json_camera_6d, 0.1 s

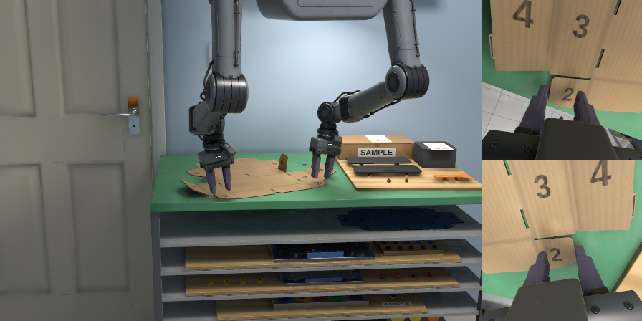R 268 46 2017, -13 97 20, 90 3 42, 40. L -63 84 1873, 12 94 30, 91 -23 36, 40. Base. Camera 1442, 0 -97 -25
{"right": {"position": [0.268, 0.046, 2.017], "rotation": [-0.407, -0.233, 0.883, 0.905, 0.031, 0.425], "gripper": 0.040}, "left": {"position": [-0.063, 0.084, 1.873], "rotation": [-0.407, -0.232, 0.884, 0.905, -0.234, 0.355], "gripper": 0.040}, "base": [0.000, 0.000, 0.000]}

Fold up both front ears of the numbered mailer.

{"right": {"position": [0.271, 0.059, 2.021], "rotation": [-0.407, -0.229, 0.884, 0.888, 0.125, 0.442], "gripper": 0.040}, "left": {"position": [-0.065, 0.096, 1.874], "rotation": [-0.407, -0.236, 0.882, 0.889, -0.324, 0.323], "gripper": 0.040}, "base": [0.000, 0.000, 0.000]}
